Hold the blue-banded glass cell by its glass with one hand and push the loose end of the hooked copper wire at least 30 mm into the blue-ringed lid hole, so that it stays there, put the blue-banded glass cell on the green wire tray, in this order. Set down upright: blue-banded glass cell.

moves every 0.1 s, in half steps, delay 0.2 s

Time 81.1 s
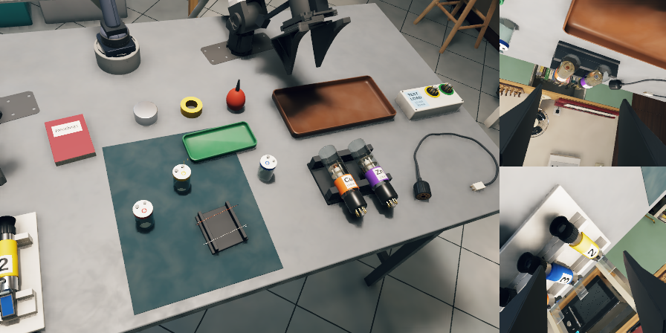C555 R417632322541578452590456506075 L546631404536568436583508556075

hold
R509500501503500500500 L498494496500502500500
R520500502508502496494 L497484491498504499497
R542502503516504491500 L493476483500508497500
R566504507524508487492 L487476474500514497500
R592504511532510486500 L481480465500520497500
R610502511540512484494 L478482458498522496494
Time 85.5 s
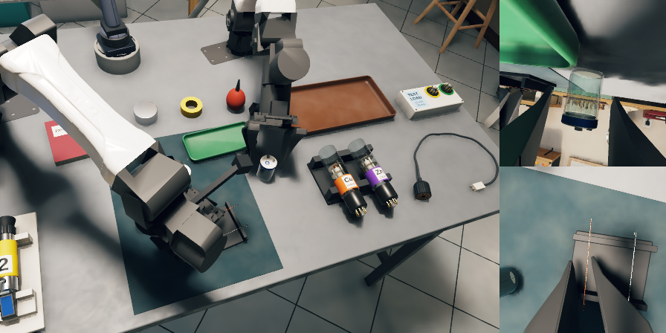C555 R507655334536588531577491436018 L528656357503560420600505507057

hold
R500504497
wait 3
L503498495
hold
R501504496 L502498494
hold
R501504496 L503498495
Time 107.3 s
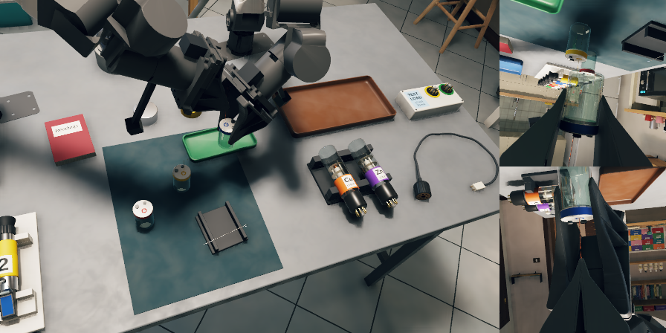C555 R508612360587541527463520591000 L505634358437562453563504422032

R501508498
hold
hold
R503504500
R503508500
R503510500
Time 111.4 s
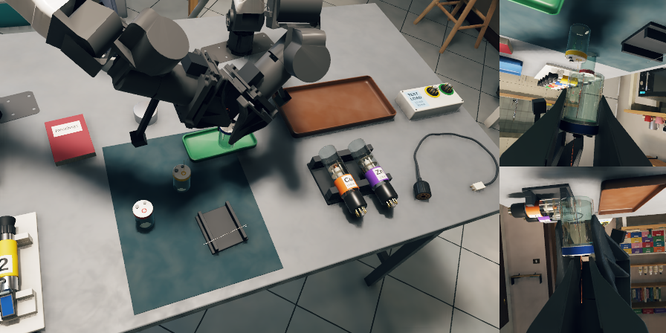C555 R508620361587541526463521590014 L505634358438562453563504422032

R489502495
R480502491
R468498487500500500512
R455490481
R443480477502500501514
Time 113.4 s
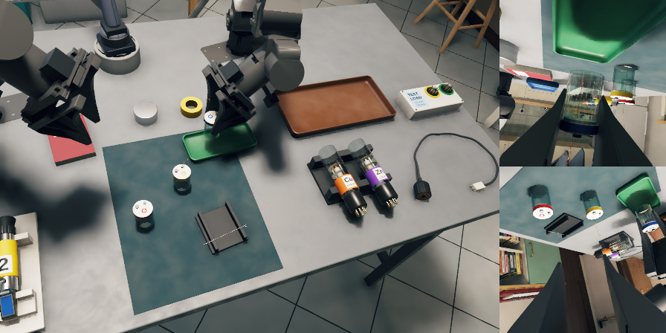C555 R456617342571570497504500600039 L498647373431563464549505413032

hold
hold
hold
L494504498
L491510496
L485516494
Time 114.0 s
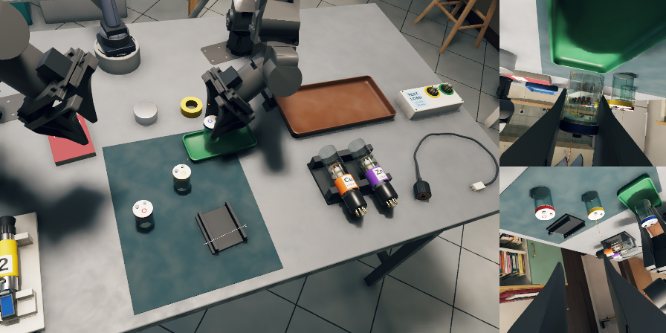C555 R456617342571570496505500600039 L498649373431563464549505413032

L483522493
L486524495
L493522495
L497518498
L500518497
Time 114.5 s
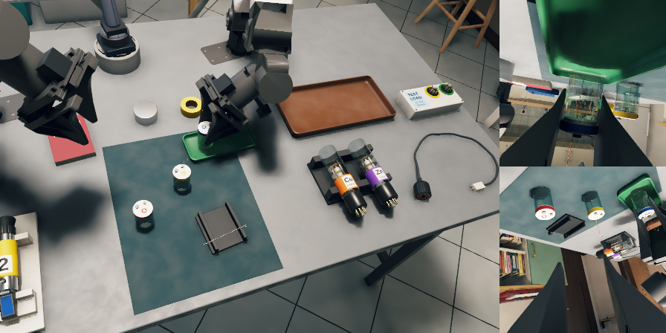C555 R456617342571570496505500600039 L495654372430562465548505413032

L501514498
L501512498
hold
hold
hold
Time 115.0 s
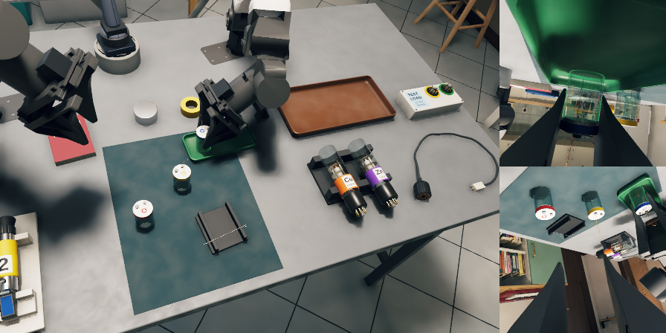C555 R456617342571570496505500600039 L494656371429560464548504412032

hold
L505508503503498495510
L505506503503498495504
L503502502502498497504
L503500502
L506496502501498498508
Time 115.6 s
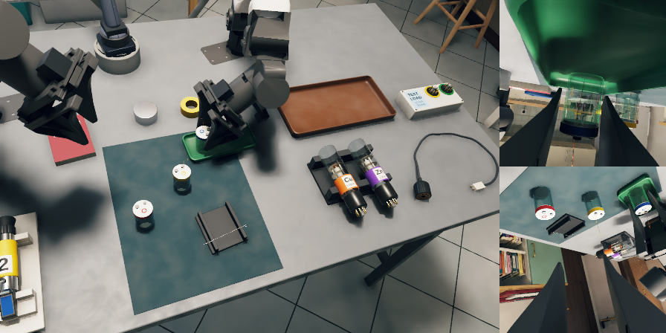C555 R456617342571570496505500600039 L495656371430562464548504412045

L511486505
L516476509501500498506
L524462514
L529448518
L535430520
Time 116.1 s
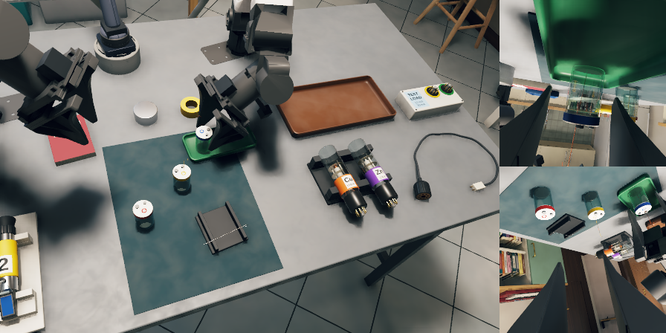C555 R456617342571570496505500600039 L497653373430562464549504413059

L540418523
L545410526
L544408528
L537420524
L527440517
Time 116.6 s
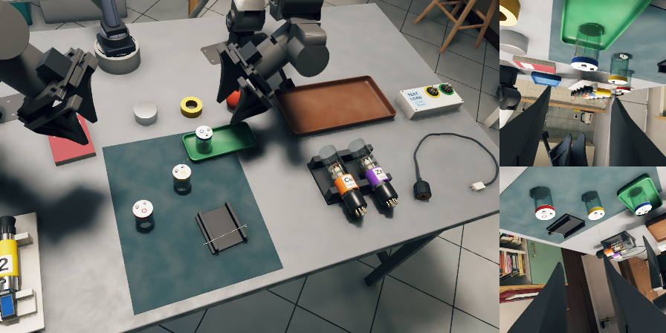C555 R456617342571570496505500600039 L506636378431563464549504413059

L515464510
hold
hold
L500496500
hold
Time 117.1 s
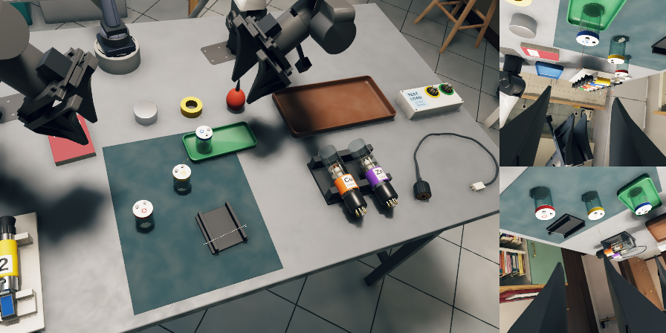C555 R456617342571570496505500600039 L511627381431563465549505413059

hold
hold
hold
hold
hold
hold
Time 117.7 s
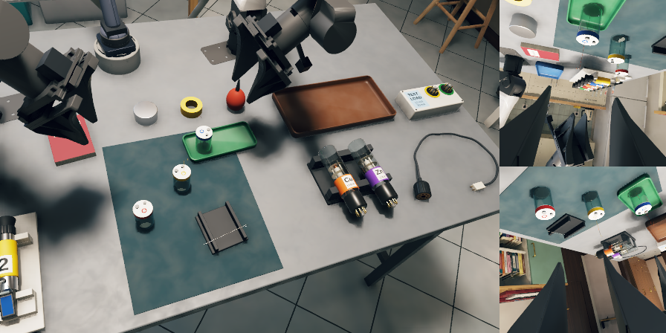C555 R456617342571570496505500600039 L512626381431563465549504413059

hold
hold
hold
hold
hold
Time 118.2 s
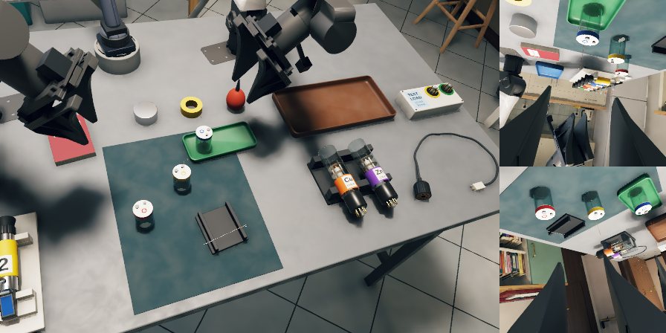C555 R456617342571570496505500600039 L512626381431563464549504413059

done
